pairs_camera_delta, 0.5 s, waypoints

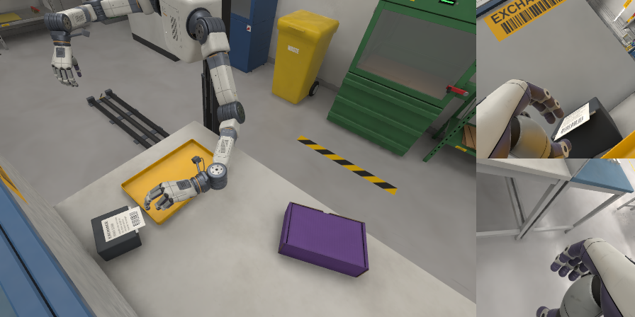R -730 -360 1074, -8 56 83, 5 83 -55, 52, tips 15 13 124, 21 80 125, 4 80 126, -13 81 121, -28 83 109. L -268 150 758, -72 68 18, 49 30 82, 29, tips 15 -25 124, 23 -69 125, 6 -69 125, -10 -40 66, -22 -39 60. Base. Camera 1663, 8 -66 -74

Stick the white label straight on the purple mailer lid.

R: position x=+0 y=+0 z=+0 grip=-1 thumb thumb_x=+0 thumb_y=+0 thumb_z=+0 index index_x=+0 index_y=+1 index_z=+0 ring ring_x=+0 ring_y=+0 ring_z=+0 little little_x=+0 little_y=+0 little_z=+1 | L: position x=-7 y=+10 z=+9 rotation rx=-2.3 ry=-2.8 rz=+2.3 thumb thumb_x=+1 thumb_y=+0 thumb_z=-1 index index_x=+0 index_y=+0 index_z=+0 middle middle_x=+0 middle_y=+0 middle_z=+0 ring ring_x=-1 ring_y=-1 ring_z=+0 little little_x=+1 little_y=+0 little_z=+0 | base forward=+0 left=+0 turn_left=+0.0
